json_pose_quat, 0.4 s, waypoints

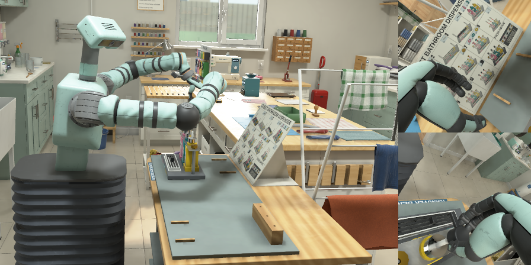R 445 49 223, -1 0 -100, -56 83 1, 17, tips 12 24 104, 20 53 105, 5 53 105. L 497 261 273, 0 0 -100, -94 33 0, 39, tips 13 -13 104, 20 -65 105, 5 -65 105. Base. Camera 164 -1729 631, 17 96 -24, 99 -16 5
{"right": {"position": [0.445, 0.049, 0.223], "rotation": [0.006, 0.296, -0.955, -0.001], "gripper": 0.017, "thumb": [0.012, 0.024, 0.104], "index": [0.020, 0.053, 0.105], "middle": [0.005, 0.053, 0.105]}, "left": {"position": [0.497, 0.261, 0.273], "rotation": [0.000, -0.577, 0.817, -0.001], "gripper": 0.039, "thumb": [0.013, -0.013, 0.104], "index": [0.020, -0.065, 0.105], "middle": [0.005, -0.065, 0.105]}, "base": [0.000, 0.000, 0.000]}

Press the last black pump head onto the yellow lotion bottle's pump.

{"right": {"position": [0.445, 0.049, 0.217], "rotation": [0.004, 0.297, -0.955, -0.004], "gripper": 0.002, "thumb": [0.013, 0.037, 0.100], "index": [0.019, 0.046, 0.103], "middle": [0.005, 0.045, 0.102]}, "left": {"position": [0.497, 0.260, 0.273], "gripper": 0.040}}
